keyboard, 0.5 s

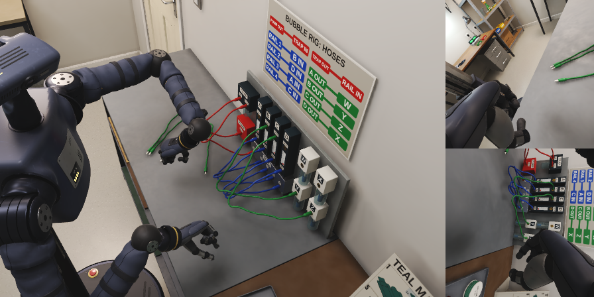R -28 983 574, 69 68 -24, 33 0 94, 11, tips 16 28 125, 16 65 126, 7 44 74, -10 40 67, -22 39 60. L -166 1003 936, 1 100 5, 97 0 -24, 11, tips 17 -29 106, 17 -66 108, 7 -44 74, -10 -40 66, -22 -39 60. Base. Camera 1157, 0 71 71, 100 0 0

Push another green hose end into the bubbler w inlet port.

L> a17 f13 w39 i4 e17 l2
